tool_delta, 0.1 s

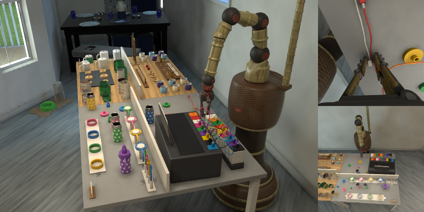R 309 1078 1937, -1 98 17, -100 0 -8, 25. Base. Camera 1102, -1 47 89, 100 1 0

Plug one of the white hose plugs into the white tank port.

R501500500500500500476 B500500500
